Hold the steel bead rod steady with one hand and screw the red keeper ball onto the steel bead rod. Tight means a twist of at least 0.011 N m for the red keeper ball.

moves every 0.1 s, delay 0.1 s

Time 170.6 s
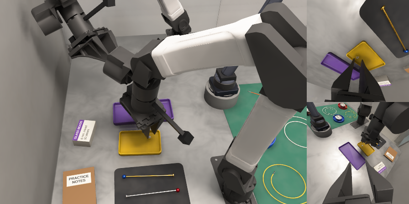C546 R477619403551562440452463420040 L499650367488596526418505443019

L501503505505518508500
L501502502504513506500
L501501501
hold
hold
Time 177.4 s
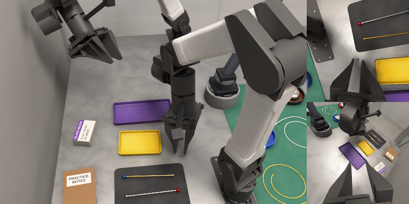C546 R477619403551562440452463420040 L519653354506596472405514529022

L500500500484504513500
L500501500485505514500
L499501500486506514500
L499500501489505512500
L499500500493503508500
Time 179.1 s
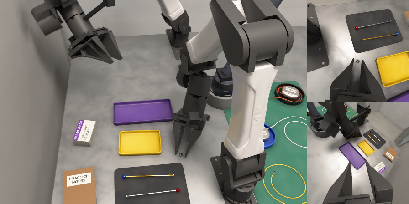C546 R477619403551562440452463421040 L519656354480583448406500535022

hold
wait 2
L501501502
L501501504501500500500
L501501505
hold
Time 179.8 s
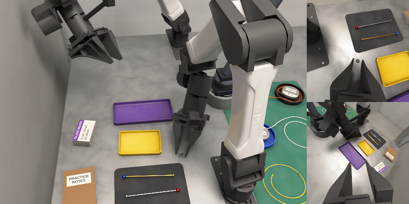C546 R477619403551562440452463420040 L519657355480583448406500535022

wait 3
L501501501
L501501499502500499500
hold
L501502500
hold
hold
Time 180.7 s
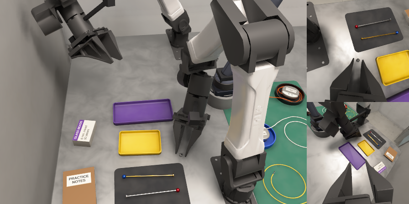C546 R477619403551562440452463421040 L519657355480584449407500536022

hold
L501502499501499499500
L502502499502499499500
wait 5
L502502500500500499500
L501501501499500500500
L501501500498500500500
hold
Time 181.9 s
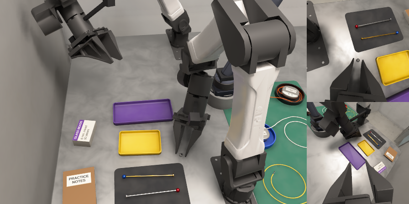C546 R477619403551562440452463421040 L519657355480584450407499536022

hold
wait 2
L500499500
L499497500500499500500
L500499500
L501503499500500500500
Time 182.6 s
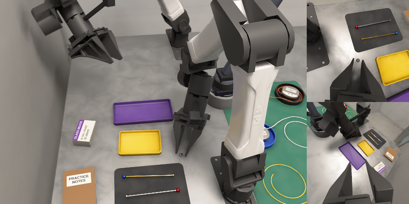C546 R477619403551562440452463421040 L519656355480583449407500536022

L501503498
L501503498499499499500
hold
L502502498
hold
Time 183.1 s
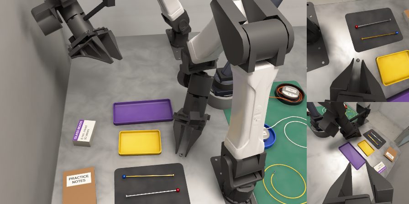C546 R477619403551562440452463421040 L519657355480583449407500536022

hold
L501502497500500500500
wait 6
L501502497500499500497
L500502497
L500502498500500500497
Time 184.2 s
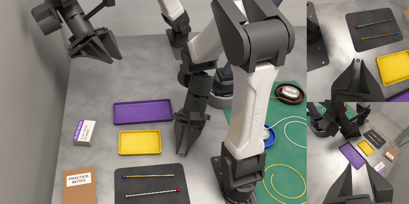C546 R477619403551562440452463421040 L519657354480584449407499536019

hold
L500502498500500500497
hold
L500502498500500500497
hold
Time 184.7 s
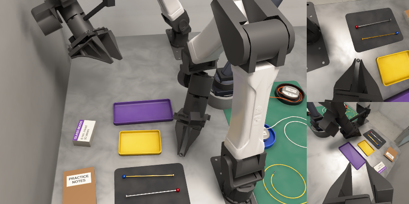C546 R477619403551562440452463421040 L520657354480583449407500536010

L499502499500500500497
hold
hold
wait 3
L499497499505496497500
L498491500509491493500
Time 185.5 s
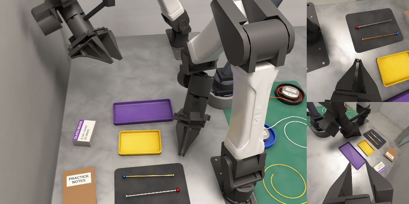C546 R477619403551562440452463421040 L519657354481584449406500535009

L498486501513488491500
L497483503515487490500
L496483505517487491500
L494483505517487491500
L493485506518488492500
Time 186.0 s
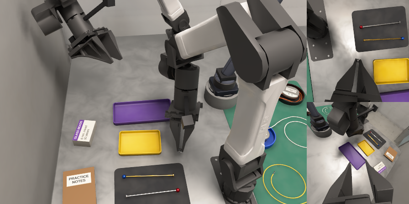C546 R477619403551562440452463421040 L518651355500594465402507519009

L492486507519489493500
L490487508520489494500
L487488508520489494500
L484490509520490495500
L482492510520490496500
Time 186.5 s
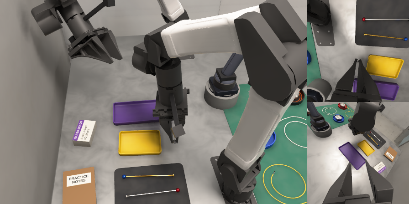C546 R477619403551562440452463421040 L514646358514599493401514505009

L481493512521491498500
L480494513522491499500
L481496512522492501500
L482498511522492503500
L484502510522492504500
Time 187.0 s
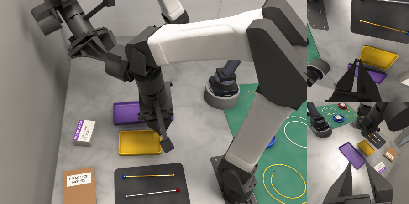C546 R477619403551562440452463421040 L506644363515595526401516496009

L487505509522493505500
L490508508521494506500
L491510507521494507500
L492513506521494509500
L493515505520495510500
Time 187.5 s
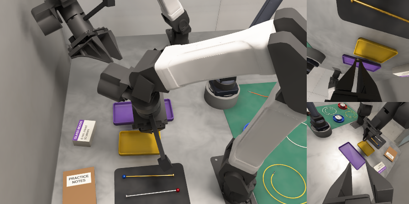C546 R477619403551562440452463421040 L501647366503583555401510490009

L496515504518496510500
L497513504515497509500
hold
L499504501505499503500
hold
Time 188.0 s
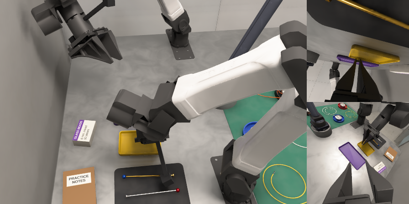C546 R477619403551562440452463421040 L499652368490569572401501486009

hold
L501501500
hold
L500500500501500501500
hold
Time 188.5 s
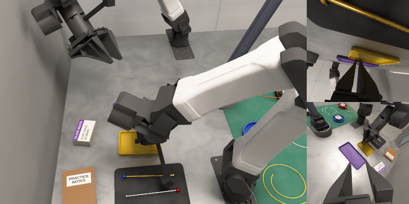C546 R477619403551562440452463421040 L499653368490569572401501486009

L500500501
L502503505500500500500
L503506509500500499500
L503506511
L501505509
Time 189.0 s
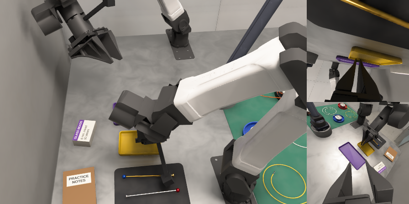C546 R477619403551562440452463421040 L499654370490568572401501486009

L500504505
hold
hold
L501502500499500500500
hold
hold
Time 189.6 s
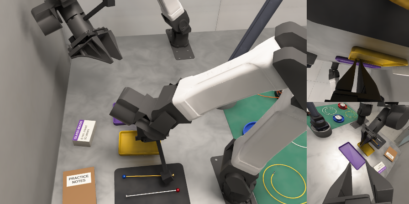C546 R477619403551562440452463421040 L499654372490568572401500486009

L499500502
L498498504500500500500
L499500503
L500502501
L500504500
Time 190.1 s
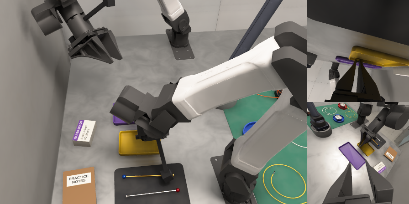C546 R477619403551562440452463421040 L499654372491568572401501487009

hold
L501503500499500499500
hold
hold
L501502500499500499508
hold
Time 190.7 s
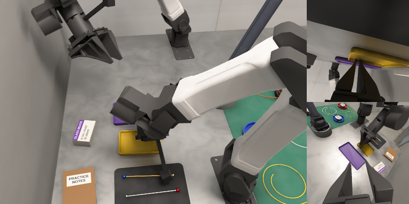C546 R477619403551562440452463421040 L499655372490568572401500487009

hold
hold
hold
hold
hold
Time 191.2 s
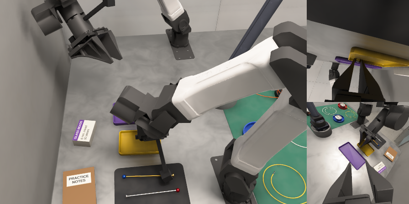C546 R477619403551562440452463421040 L499655373490568572401500487017

hold
hold
hold
L501498497493498497500
L502492494487498495500
L502486491482497494500
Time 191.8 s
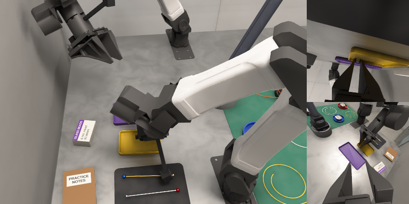C546 R477619403551562440452463421040 L499655372491571570401501486017

L501481490480497494500
L500477489479497495500
L500475489478498496500
L501473489478499497500
L501473489478499498500
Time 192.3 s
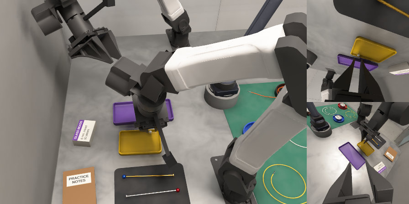C546 R477619403551562440452463421040 L500647368495587548402504482017

L500475490480499499500
L499478491483500500500
L499485494489500500500
L499491497494500500500
L499496499
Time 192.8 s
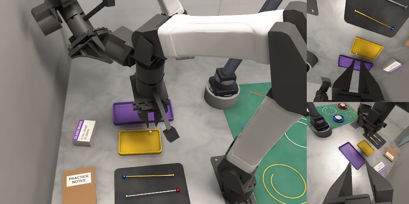C546 R477619403551562440452463421040 L500637364496597523402500481017

L499498499499500500500
L499499500
hold
hold
L499506502506500500500
L500514504513501500500
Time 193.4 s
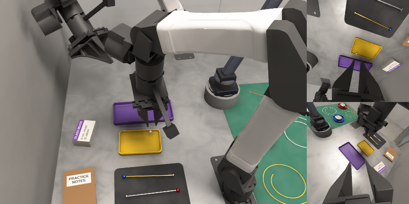C546 R477619403551562440452463421040 L499637364496597523402501481017

L501520507519502500500
L502521508521502501500
L501521509521502502500
L501521510521503503500
L501520511521503504500
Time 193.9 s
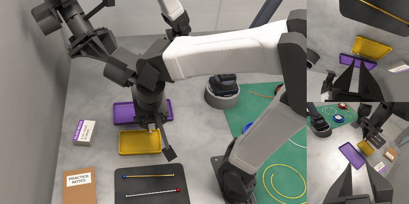C546 R477619403551562440452463421040 L500646367496587550401504484017

L501519511521503505500
L501516509519503506500
L500513507516503506500
L500509505510502504500
L499504503505501502500
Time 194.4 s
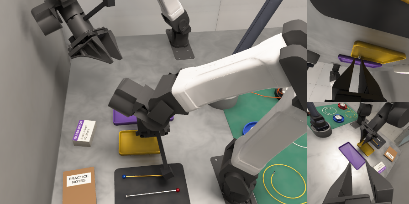C546 R477619403551562440452463421040 L500652371493572569401501488017

hold
hold
L501502499501501500500
hold
hold
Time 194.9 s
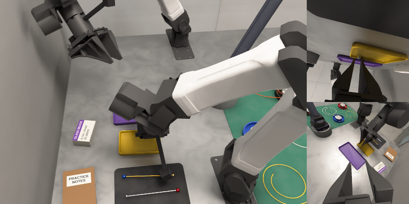C546 R477619403551562440452463421040 L499652371492570571401500489017

hold
L500505501500500499500
L500509502499500498500
L500510502
L500508502
hold
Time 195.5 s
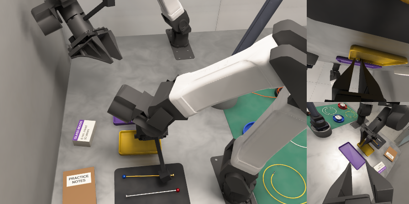C546 R477619403551562440452463421040 L499655372493570571401501489017

L501503501
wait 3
L500499499500500500500
L499497500
L501499501
L502501502
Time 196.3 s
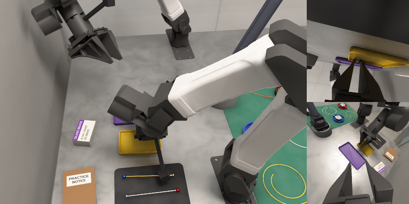C546 R477619403551562440452463421040 L499655372493570571401501489017

L501502501500500500500
L501502501
hold
L502502500499500499500
hold
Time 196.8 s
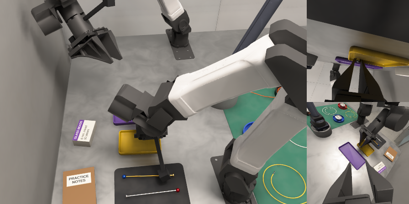C546 R477619403551562440452463421040 L499655373493570571401500490017

hold
hold
hold
hold
L501502499500500499497
hold
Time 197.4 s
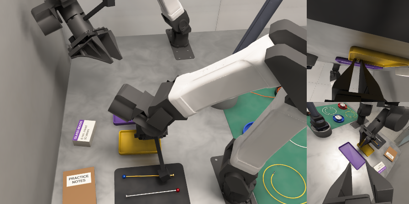C546 R477619403551562440452463421040 L499655373493570571401500490017

L502502500499500499497
hold
L502502499499499499497
hold
L502502499500500499497
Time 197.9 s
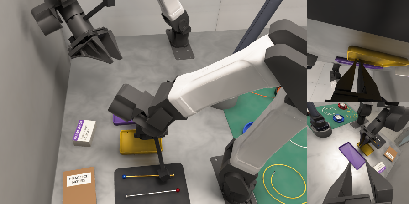C546 R477619403551562440452463421040 L499655373493570571401500490010

hold
hold
hold
L501498496499494499500
L501495492499487499500
L500494489500482500500
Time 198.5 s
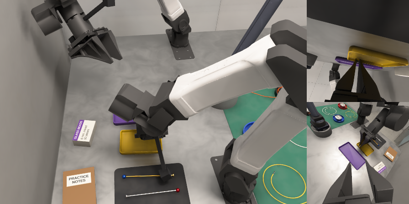C546 R477619403551562440452463421040 L499654372489570570401501483009

L500495487501479501500
L500500487502479502500
L501503488502481502500
L500504492502487501500
hold
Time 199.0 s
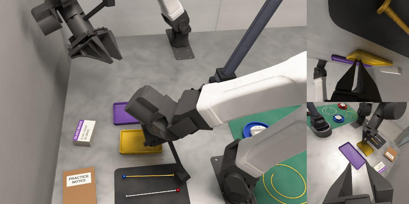C546 R477619403551562440452463421040 L499654367470569566409500459009

hold
L499500499
L499500499
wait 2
L499500499502499502500
L499500500504500503500
L501502500
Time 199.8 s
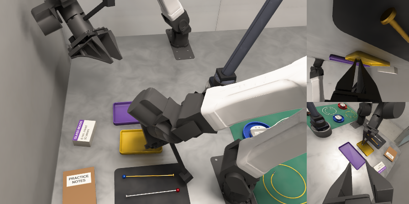C546 R477619403551562440452463421040 L499654367467567567410500456009

L502503500502500500500
hold
hold
L500501500
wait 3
L501502500500500499506
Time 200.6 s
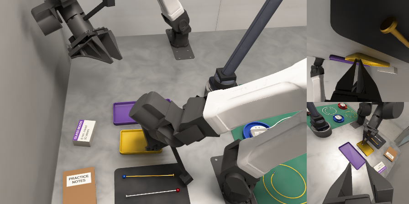C546 R477619403551562440452463421040 L499655367467565568410500456009

hold
L500501500
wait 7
L501499499
L501496498
L502492497498500499500
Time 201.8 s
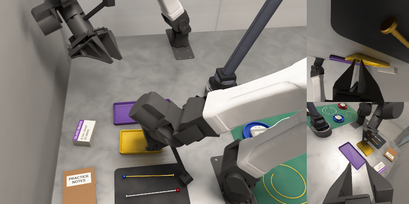C546 R477619403551562440452463421040 L499655366467566568410501456015

L502487496495501498500
L501481494490501495500
L501477494485501492500
L502475494482501490500
L503475494480501490500
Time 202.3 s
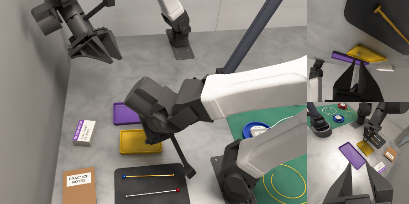C546 R477619403551562440452463421040 L500648365473576559410502457015

L504476494479502490500
L503475494479503491500
L503476494479503492500
L503478495481503494500
L502485497487502496500
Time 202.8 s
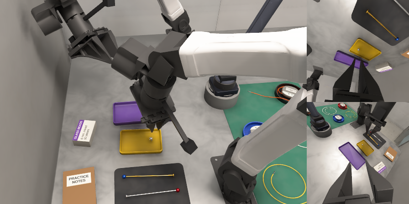C546 R477619403551562440452463421040 L501638362486593534409501459015

L501492498493501498500
L500497499497501499500
hold
L500499501
hold
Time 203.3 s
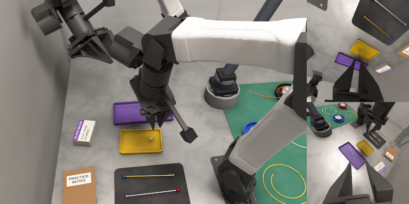C546 R477619403551562440452463421040 L502635361489596526408500461015

hold
hold
hold
hold
hold
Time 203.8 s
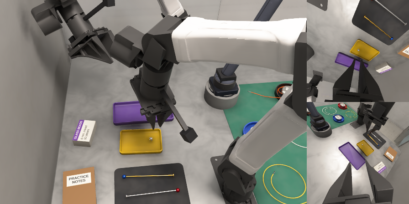C546 R477619403551562440452463421040 L502635361489596526408500461015

hold
hold
